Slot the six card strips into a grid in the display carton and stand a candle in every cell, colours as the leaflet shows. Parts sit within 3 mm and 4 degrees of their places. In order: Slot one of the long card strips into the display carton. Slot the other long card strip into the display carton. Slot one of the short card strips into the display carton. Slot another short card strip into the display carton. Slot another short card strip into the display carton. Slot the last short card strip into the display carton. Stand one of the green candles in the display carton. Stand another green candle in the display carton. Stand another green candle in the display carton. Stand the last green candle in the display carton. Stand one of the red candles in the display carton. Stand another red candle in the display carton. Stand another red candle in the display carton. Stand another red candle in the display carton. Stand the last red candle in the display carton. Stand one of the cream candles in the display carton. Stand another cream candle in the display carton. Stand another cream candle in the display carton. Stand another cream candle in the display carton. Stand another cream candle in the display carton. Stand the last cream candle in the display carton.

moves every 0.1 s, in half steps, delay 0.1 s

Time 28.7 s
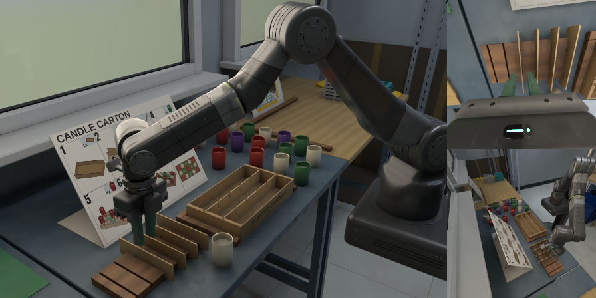C524 R453634432500600500557500582024e530525441

R502534500
R502546500
R502548500500502502500
R502542500
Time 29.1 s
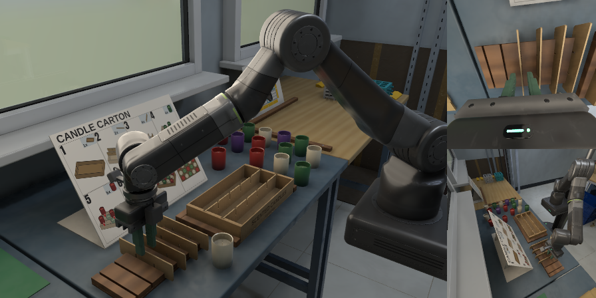C524 R453642432500600500557500582024e528528440

R502528500
R502512500
hold
hold
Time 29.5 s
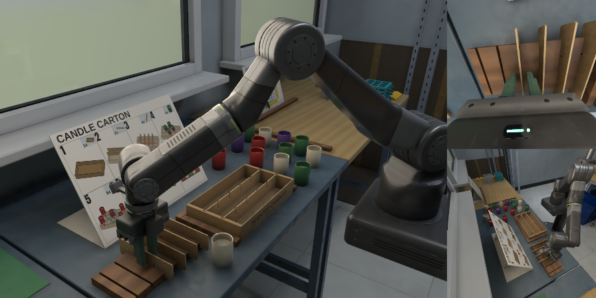C524 R453648432500600500558500582024e526532439

R502498500500500500476
hold
hold
hold
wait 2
